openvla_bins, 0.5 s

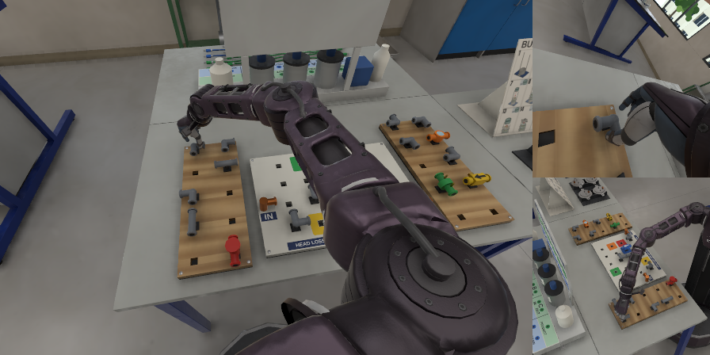R -227 -109 746, 1 62 78, -81 -45 36, 27, tips 12 12 105, 13 66 105, 5 37 62, -8 34 55, -18 33 50. Base. Head -40 52. Camera 562, 0 -62 -78

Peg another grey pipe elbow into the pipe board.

128 132 134 128 128 128 50 128 132 128 128 121 128 128 128 128 128 128 128 128 128 128 128 128 128 128 128
